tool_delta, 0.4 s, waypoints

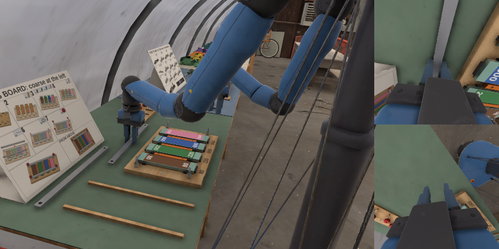R 166 436 1257, -1 100 1, 70 2 -71, 36. L -179 516 1041, 0 100 0, 98 0 -20, 20. Base. Camera 530, 3 38 92, 100 -9 0

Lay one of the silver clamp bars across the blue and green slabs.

R500500500 L500500489500500500480 B500500500
